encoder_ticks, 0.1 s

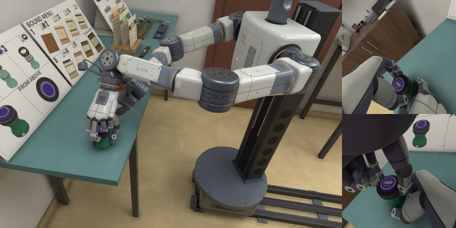R joints 74 -3 -84 55 37 -37 105, 710 206 14, 14 73 -67, 98 -19 -1, 24, tips 14 20 124, 17 73 126, 6 45 63, -10 43 56, -22 42 51. L joints 94 20 -95 61 59 -97 102, 712 212 69, 0 0 -100, -46 -89 0, 44, tips 16 -17 124, 24 -75 125, 6 -76 125, -10 -40 63, -21 -40 56. Torso joints 602. Base. Camera 649 791 599, -21 -75 -63, -97 22 7
2887,2012,1094,2679,2469,1624,3248,24,14,20,124,17,73,126,6,45,63,-10,43,56,-22,42,51,3113,2271,965,2739,2717,948,3210,44,16,-17,124,24,-75,125,6,-76,125,-10,-40,63,-21,-40,56,602,0,0,2048

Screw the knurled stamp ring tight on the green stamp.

2886,2010,1092,2675,2467,1626,3246,9,17,56,112,20,36,111,6,45,62,-10,43,56,-21,41,51,3122,2369,950,2873,2709,1107,3020,29,18,-54,113,22,-57,121,5,-57,119,-10,-40,60,-21,-40,54,602,0,0,2048
